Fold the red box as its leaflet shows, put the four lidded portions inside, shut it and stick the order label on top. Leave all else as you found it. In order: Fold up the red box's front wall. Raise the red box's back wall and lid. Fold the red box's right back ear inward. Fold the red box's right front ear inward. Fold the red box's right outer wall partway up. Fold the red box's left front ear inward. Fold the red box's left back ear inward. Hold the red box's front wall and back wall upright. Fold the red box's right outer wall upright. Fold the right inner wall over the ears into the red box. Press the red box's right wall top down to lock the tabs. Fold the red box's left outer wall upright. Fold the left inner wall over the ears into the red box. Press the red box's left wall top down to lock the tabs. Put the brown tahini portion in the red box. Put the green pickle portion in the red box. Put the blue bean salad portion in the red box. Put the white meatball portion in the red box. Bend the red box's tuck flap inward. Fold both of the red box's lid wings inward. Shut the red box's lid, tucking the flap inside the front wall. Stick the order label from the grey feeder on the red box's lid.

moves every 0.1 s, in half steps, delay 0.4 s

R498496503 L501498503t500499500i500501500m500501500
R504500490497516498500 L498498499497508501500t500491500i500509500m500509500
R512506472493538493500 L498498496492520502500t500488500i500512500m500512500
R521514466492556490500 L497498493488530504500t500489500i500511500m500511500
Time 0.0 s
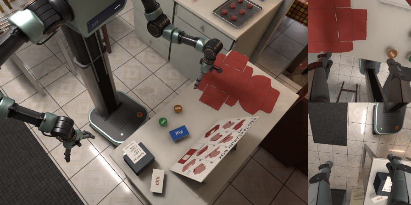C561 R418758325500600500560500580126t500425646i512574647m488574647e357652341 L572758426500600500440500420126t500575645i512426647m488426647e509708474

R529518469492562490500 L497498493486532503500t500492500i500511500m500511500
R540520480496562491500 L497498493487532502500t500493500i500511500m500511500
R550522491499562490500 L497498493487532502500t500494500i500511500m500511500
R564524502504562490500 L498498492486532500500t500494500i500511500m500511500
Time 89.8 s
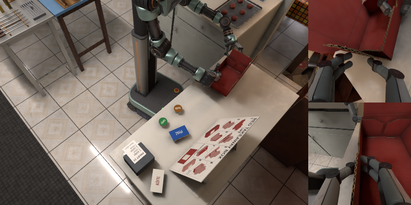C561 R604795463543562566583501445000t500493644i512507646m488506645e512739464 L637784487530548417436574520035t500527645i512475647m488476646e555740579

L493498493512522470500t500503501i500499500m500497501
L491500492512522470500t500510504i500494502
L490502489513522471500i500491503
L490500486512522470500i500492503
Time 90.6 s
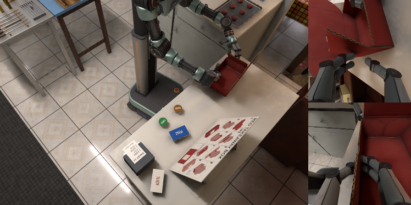C561 R603795463543562566583501445000t500493644i512507646m488506645e512739464 L636783485525548416484588545025t500522645i512481645m488479646e556740577

L495504492513524471500
L495504492512524472500i500502500
L494506494514524473500i500503499
L494506494515524472500i500505499
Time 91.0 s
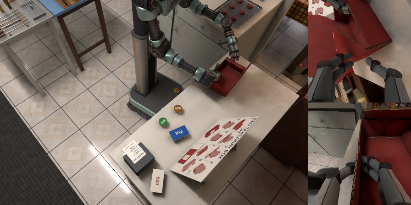C561 R603795463543562566583501445000t500493644i512507646m488506645e512739464 L634783483523550417510584553030t500523645i512473647m488478646e556740575

L496504495513522471500t500502500m500498500
L496504495515524472500i500505499
L498506496515524472500i500505498
L500508496516526475500i500505498
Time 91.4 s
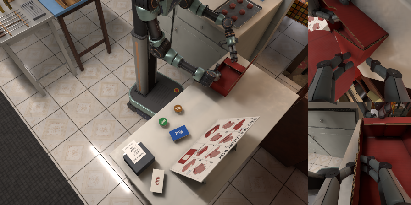C561 R603795463543562566583501445000t500493644i512507646m488506645e512739464 L633784481519553418535575556031t500523645i512472648m488478646e557741573

L500508496516524477500t500499500i500504499
L503508492521520482500i500504499
L505512492526516488500m500501500
L512518489533508499500i500504500
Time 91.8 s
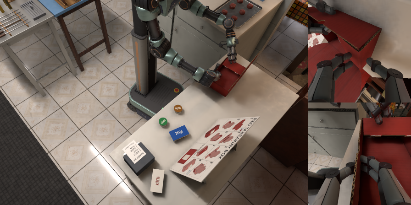C561 R603795463543562566583501445000t500493644i512507646m488506645e512739464 L633785480517558420559559555033t500525645i512474647m488476646e558741571

L515518488535502508500i500504500
L511512490524498508500i500505500
Ri500472482m500479490 L507506497i500506499
Li500507499
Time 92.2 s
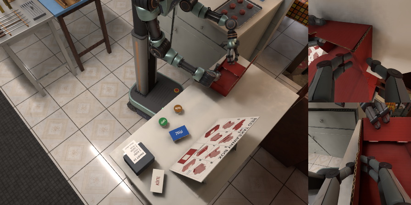C561 R603795463543562566583501445000t500493644i512507646m488506645e512739464 L633786478513567427574543552031t500524645i512475646m488476646e560741565

Li500507499
Li500508499
Rt500521488i500481489m500486494
R498506503t500505498i500495498m500496499 Li500508499
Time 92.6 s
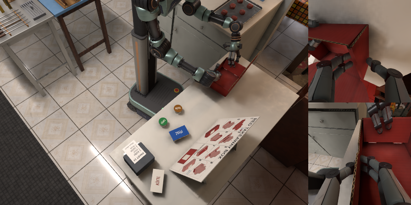C561 R603795463543562566583501445000t500493644i512507646m488506645e512739464 L635789477510578438572537558031t500524645i512474647m488477646e564741557

R498502503t500499500i500501500m500501500 Li500508499
R498498503t500498500i500502500m500502500 Li500508499
R497496505503500499500t500497500i500503500m500503500
R498492503t500495500i500505500m500505500
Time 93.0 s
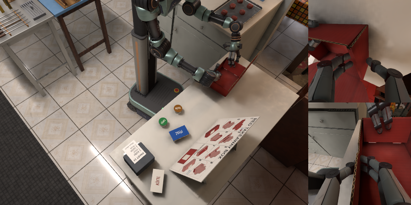C561 R603795463543562566583501445000t500493644i512507646m488506645e512739464 L635789477510578438572537558031t500524645i512475647m488477646e564741557

R497490501t500487500i500514499m500514500
R500488500i500512500m500512501
R500482500503498499500t500491500
R500462500504498498500 Li500503498
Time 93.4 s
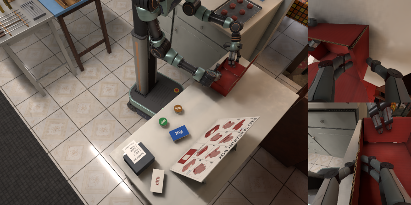C561 R603794463542562566584502445003t500490645i512510647m488509646e512739465 L635789477510578438572537558029t500524645i512478647m488477646e564741557

R500444500506500499500m500502500
R499438502507500497500 Lt500501500i500502499
R499434502507498497500
R497436501507498497500
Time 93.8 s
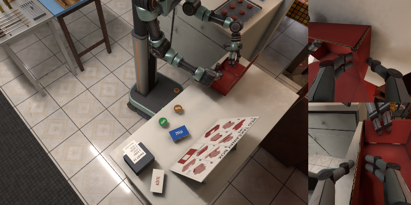C561 R603792463542561567584502445027t500478645i512522646m488521646e512739465 L635789477510578438572537558029t500524645i512479647m488477646e564741557

R489438498503500499500 L501502503504500500500t500501500i500499500m500498500
R464448487492500505500 L507506504512498503500
R438454475487502506500 L511508505522496507500i500499500
R427462469491502504500 L513510506525494509500
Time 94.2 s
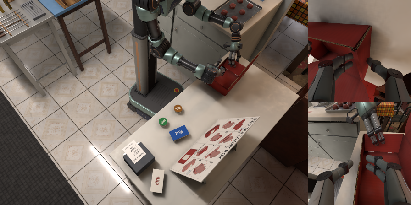C561 R603780463543558570584502446030t500476645i512523646m488523646e511740465 L636789477510578438572537558030t500525645i512478646m488477646e564741557

R433468472 L514510504528494508500i500501500
R459480482 L516512505528494508500
L516512505528496508500
L516514508528496508500
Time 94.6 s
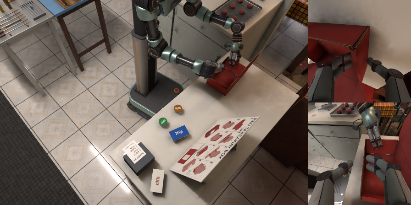C561 R596769460542561567584502445030t500476645i512523646m488523646e506741466 L637790478509583445571534562033t500526645i512475646m488475646e566741554

L516514508528496508500i500502500
L515512507528496508500
L513508506524496508500t500497500m500501500
L508504505512496507500t500483495i500512497m500512497
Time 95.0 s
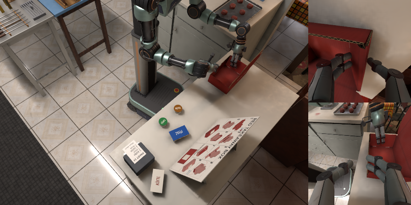C561 R587764456543562566583501445030t500476645i512523646m488523646e498741461 L640793479505593462566525570034t500526645i512474646m488475646e572739546

L505502508501498506500t500471488i500521493m500522493
L505500508495500504500t500468483i500525490m500527489
L503496507493500503500t500474486
L501496506492500505500t500472485i500524490m500527489
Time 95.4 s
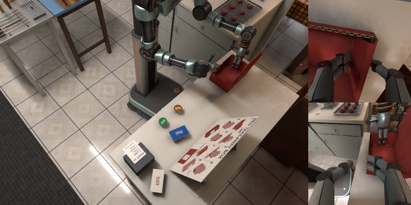C561 R588764456542562566583502445030t500476645i512523646m488523646e498741461 L643796481500598480563515576034t500526646i512475646m488474646e579736539

L501498506492500505500t500475487i500521492
L502498504494500506500t500480490i500516494m500520493
L502498504494500506500t500480490i500517493m500520492
L501498506492500505500t500479489i500518492m500521491
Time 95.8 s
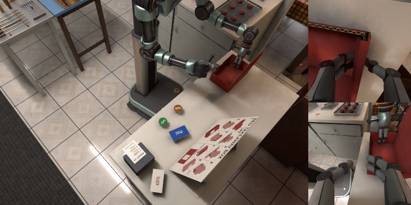C561 R588765456542562566583502445030t500476645i512523646m488523646e498741461 L644796482496598479562519576014t500515642i512484644m488482644e581735540

L503498507493500503500t500478488i500519491m500522489
L500498504495500504500i500520491
L499498502495500504500
hold
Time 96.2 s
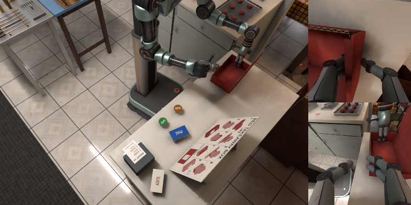C561 R588765456542562566583502445030t500476645i512523646m488523646e498741461 L645796482492596475561525575003t500509641i512489643m488488644e584735542

hold
L499496502496500502500
L499496502492500505500
L501496503491500506500t500478488i500521489m500523488
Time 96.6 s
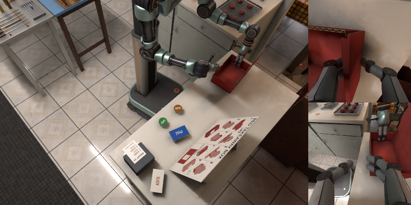C561 R588765456542562566583502445030t500476645i512523646m488523646e498741461 L645796483490595471560529574003t500509641i512489644m488488644e585735544

L501496503490500508500
L501496503490500508500
L501498503491500506500
L499498502
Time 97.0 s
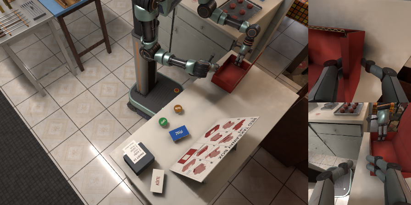C561 R588765456542562566583502445030t500476645i512523646m488523646e498741461 L645796483488594469560532574003t500509641i512489644m488488644e586735546

L499496502496500502500
hold
hold
L499498502496500502500
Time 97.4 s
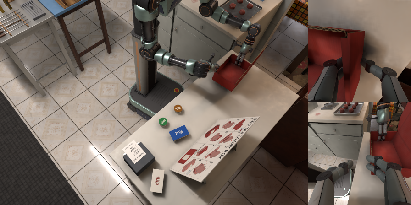C561 R588765456542562566583502445030t500476645i512523646m488523646e498741461 L645796483483591463558539572003t500509642i512489644m488488644e588735548

L499498502492500505500
L501498503491500506500
L498498503490500508500t500479489i500522489m500524488
L498496503490500508500
